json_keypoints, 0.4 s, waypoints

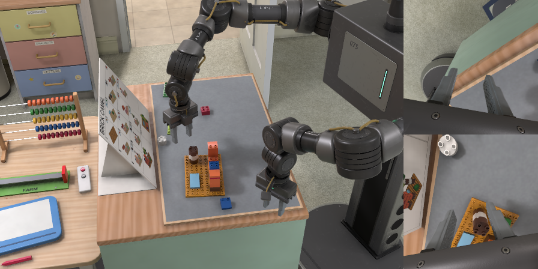R 611 -292 904, 0 0 -100, -98 -17 0, 48. L 499 99 872, 0 0 -100, 37 -93 0, 42. Base. Camera 1137 901 2035, -34 -68 -65, -88 47 -2
{"right": {"points": [611.0, -292.2, 1024.4, 644.7, -286.5, 904.4, 577.3, -298.4, 904.4]}, "left": {"points": [499.1, 99.3, 992.0, 510.5, 70.2, 872.0, 487.3, 128.1, 872.0]}, "base": [0.0, 0.0, 0.000]}

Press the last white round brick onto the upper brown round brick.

{"right": {"points": [625.8, -334.9, 1014.5, 652.6, -355.4, 894.4, 598.1, -314.0, 894.7]}, "left": {"points": [499.1, 99.6, 992.1, 510.4, 70.4, 872.1, 487.1, 128.3, 872.1]}}
